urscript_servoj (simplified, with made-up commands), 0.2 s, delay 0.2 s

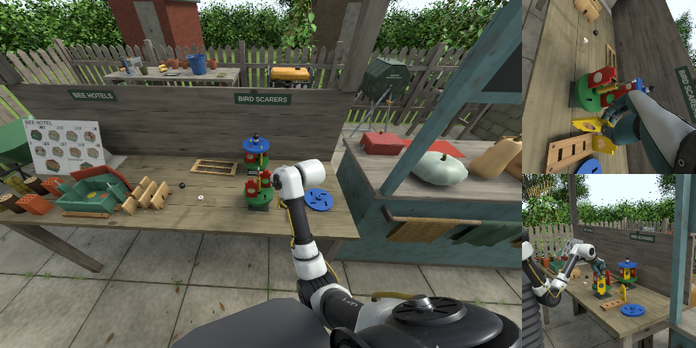R joints 19 4 119 8 -94 -37, 498 -251 178, 21 -31 -93, 83 56 0, 4, tips 15 37 124, 24 56 125, 6 56 125, -10 42 56, -22 42 51. Torso joints 381. Base. Camera 80 -29 689, 70 -22 -68, -30 -95 0
servoj([0.3254, 0.0664, 2.0820, 0.1444, -1.6482, -0.6489])
rq_move(246)
set_thumb([0.015, 0.037, 0.124])
set_index([0.024, 0.056, 0.125])
set_middle([0.006, 0.056, 0.125])
set_ring([-0.010, 0.042, 0.056])
set_little([-0.022, 0.042, 0.051])
set_torso([0.381])
set_base([0.000, 0.000, 0.0000])

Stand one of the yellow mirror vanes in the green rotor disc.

servoj([0.4723, 0.0836, 2.0272, 0.3941, -1.7750, -0.8446])
rq_move(255)
set_thumb([0.016, 0.049, 0.120])
set_index([0.023, 0.050, 0.123])
set_middle([0.006, 0.050, 0.122])
set_ring([-0.011, 0.042, 0.057])
set_little([-0.021, 0.042, 0.051])
set_base([0.000, 0.000, -0.0001])
